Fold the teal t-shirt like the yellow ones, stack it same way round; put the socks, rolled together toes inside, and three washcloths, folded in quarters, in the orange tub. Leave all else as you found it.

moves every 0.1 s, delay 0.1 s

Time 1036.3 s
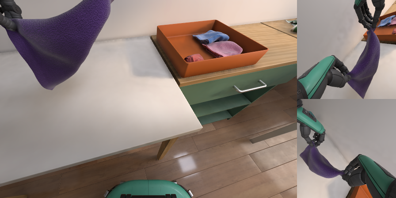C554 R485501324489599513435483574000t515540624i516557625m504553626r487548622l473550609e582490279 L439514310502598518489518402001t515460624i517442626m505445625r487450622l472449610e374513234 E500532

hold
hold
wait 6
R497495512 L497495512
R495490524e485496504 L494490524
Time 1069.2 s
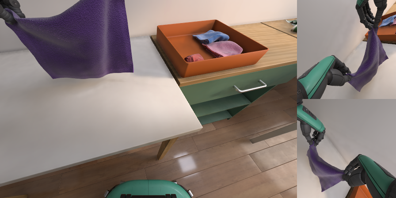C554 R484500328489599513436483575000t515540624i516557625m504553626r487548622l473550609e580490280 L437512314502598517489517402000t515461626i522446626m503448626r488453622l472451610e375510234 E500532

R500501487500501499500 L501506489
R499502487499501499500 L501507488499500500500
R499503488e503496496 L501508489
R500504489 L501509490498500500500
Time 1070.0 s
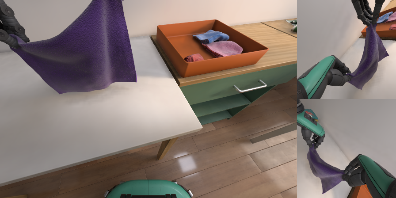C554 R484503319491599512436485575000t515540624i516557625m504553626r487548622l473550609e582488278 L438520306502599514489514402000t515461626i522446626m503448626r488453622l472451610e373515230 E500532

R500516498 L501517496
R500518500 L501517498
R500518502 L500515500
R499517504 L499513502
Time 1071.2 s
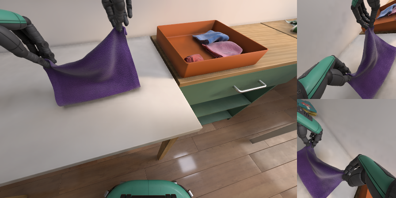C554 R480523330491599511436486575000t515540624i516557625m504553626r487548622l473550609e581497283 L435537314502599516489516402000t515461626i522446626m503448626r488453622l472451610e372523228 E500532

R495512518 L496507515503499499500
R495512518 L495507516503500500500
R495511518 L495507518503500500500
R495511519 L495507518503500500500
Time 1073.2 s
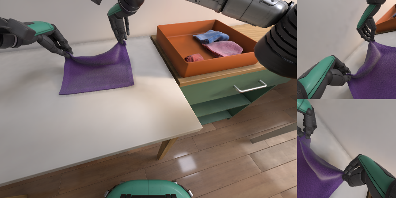C554 R471550367492599510436487576000t515540624i516557625m504553626r487548622l473550609e558513293 L427550344504594535490535407000t515461625i522446627m503448627r488453622l472451610e373520235 E500532

R498511500 L503513490493500501500e499502501
R498507499499500499500 L503511490491500501500e500500504
R499506497 L503511491490500501500e500498505
R499503496499500499500 L503508492491500501500e501495506
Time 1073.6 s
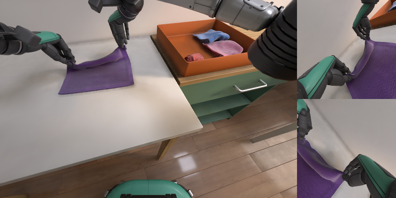C554 R470554367494600508435490576000t515540624i516557625m504553626r487548622l473550609e556514294 L428555339503597524489524404000t515461626i522446626m503448627r488453622l472451610e373520235 E500532

R500504495 L503508491491500501500e501496505
R500503494499500499500 L502507491492500501500m502513493
R500502495 L502507492493500501500
R500500495499500499500 L502505493493500501500
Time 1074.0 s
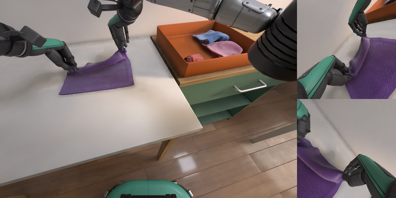C554 R470556365495600507435492576000t515540624i516557625m504553626r487548622l473550609e557515294 L429559335502599512489512401000t515461625i522446626m501449626r488453622l472451610e374519237 E500532

R500500496
L501500498
hold
hold
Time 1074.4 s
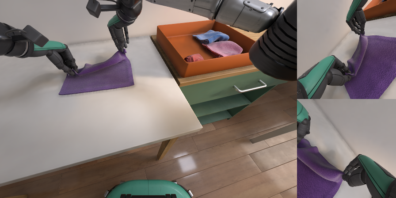C554 R470556364496600506435493576000t515540624i516557625m504553626r487548622l473550609e557514294 L430561334501600507489507401000t515461625i522446626m501449626r488453622l472451610e374518238 E500532

Lt505462480m504512494
Lt503476489i498510495m503503497r500496500l497492502
L500499500t500507498i499483501m501482500r499478502l498480503
Lt499528500i499473500m499470500r498463500l499468501
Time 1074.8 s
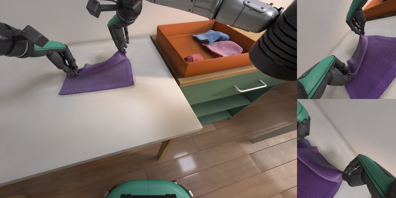C554 R470556364496600506435493576000t515540624i516557625m504553626r487548622l473550609e557514294 L430560334501600507489507401000t516461625i522446626m505448627r488452622l471450610e374518238 E500532

L500499500t500534500i499470499m500473500r500468500l502470498
Lt500528500i500481498m501485499r501482498l503481497
Lt500511499m500492499r501493499
Li500499499l501497499
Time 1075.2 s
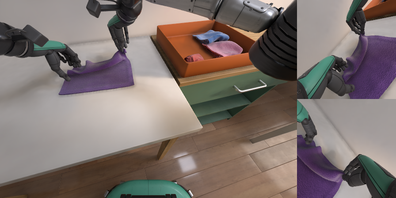C554 R470556364496600506435493576000t515540624i516557625m504553626r487548622l473550609e557514294 L430560334501600507489507401060t515491625i521415626m504419626r487416622l472414610e374518238 E500532

hold
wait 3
L500499500
L500498500
hold
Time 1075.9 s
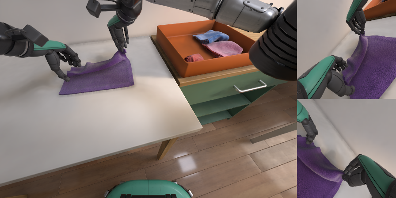C554 R470556364496600506435493576000t515540624i516557625m504553626r487548622l473550609e557514294 L430560334501600507489507401062t515492624i521415625m504415626r487414622l472413609e374518238 E500532

L500498499
L500498499
L500497499
L500496500
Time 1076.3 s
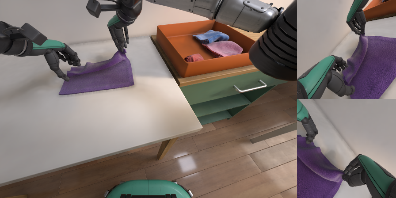C554 R470556364496600506435493576000t515540624i516557625m504553626r487548622l473550609e557515294 L429560334501600507489507401062t515492624i521415625m504415626r487414622l472413609e374518238 E500532

L500496500
L500496500
L500496499
L500496499
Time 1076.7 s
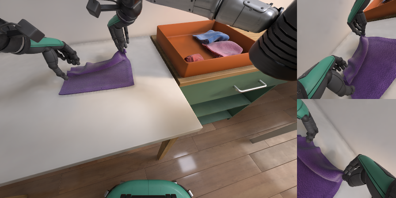C554 R470556364496600506435493576000t515540624i516557625m504553626r487548622l473550609e557514294 L429558334501600507489507401062t515492624i521415625m504415626r487414622l472413609e374517238 E500532

hold
hold
hold
L500491501499501500500
L499482502498502500500
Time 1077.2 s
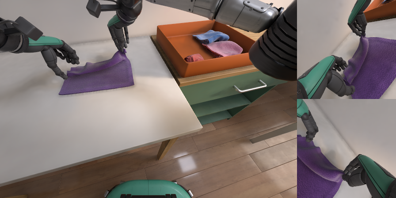C554 R470556364496600506435493576000t515540624i516557625m504553626r487548622l473550609e557514294 L429557334501600507489507401062t515492624i521415625m504415626r487414622l472413609e374517238 E500532

L497477503497502501500
L494477505497503501500
L490479507497506501500
L487483508498510500500
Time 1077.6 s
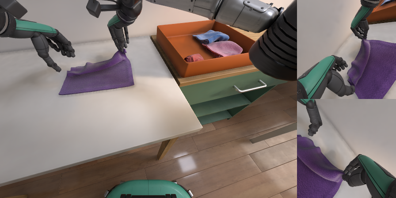C554 R470556364496600506435493576000t515540624i516557625m504553626r487548622l473550609e557514294 L428549335500600503486503401062t515492624i521415625m504415626r487414622l472413609e375514240 E500532

L482487510499511500500
L477490511500511500500
L477494511500510501500
L479497510500508501500
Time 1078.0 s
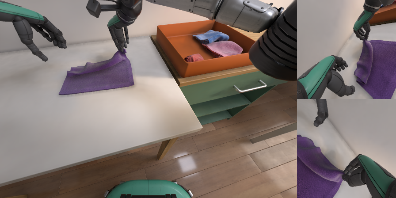C554 R470556364496600506435493576000t515540624i516557625m504553626r487548622l473550609e557515294 L422543338500600500472500404062t515492624i521415625m504415626r487414622l472412609e376512241 E500532

L488499506500504500500
L496499502
hold
hold
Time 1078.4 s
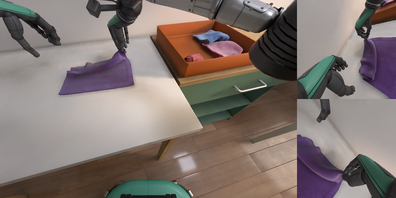C554 R470556364496600506435493576000t515540624i516557625m504553626r487548622l473550609e557515294 L415542342501600500463500407062t515492624i521415625m504415626r487414622l472412609e376512242 E500532

L503502500500499500500t500497500i500504501m500503500r500503500l500502500
L506504502500497500500t500495500i500506501m500505500r500505500l500505500
L508505503500496500500t500495500i500506500m500505500r500505500
L509505503500495500500t500495500i500504500m500505500r500505500l500504500
